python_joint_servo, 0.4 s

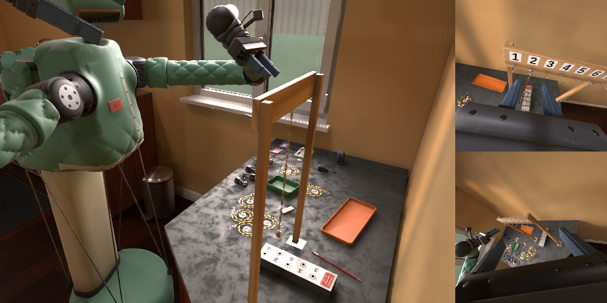R joints 19 79 41 117 -76 89 34, 514 -579 742, 78 37 -50, 17 -90 -40, 110. L joints 89 16 -62 114 -131 95 63, 719 -164 593, 74 -32 -58, -39 -92 2, 40. Torso joints 717. Camera 785 -998 749, -19 88 -43, 98 22 2
right.servo_j([0.339, 1.379, 0.717, 2.041, -1.334, 1.548, 0.596])
right.gripper.move(0.110)
left.servo_j([1.561, 0.277, -1.084, 1.988, -2.295, 1.653, 1.104])
left.gripper.move(0.040)
torso.move(0.717)

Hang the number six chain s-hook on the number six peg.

right.servo_j([0.340, 1.377, 0.719, 2.042, -1.334, 1.549, 0.596])
left.servo_j([1.560, 0.258, -1.119, 1.959, -2.347, 1.666, 1.130])
